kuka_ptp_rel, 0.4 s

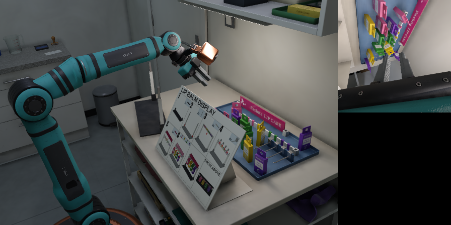R joints 0 -12 101 -28 60 81, 644 -91 267, 52 -41 -75, 85 37 38, 22. Base. Camera -135 -1032 809, 46 74 -49, 82 -56 -8

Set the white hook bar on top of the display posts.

PTP_REL {A1 5.95, A2 10.10, A3 -7.80, A4 6.77, A5 7.24, A6 -0.33}
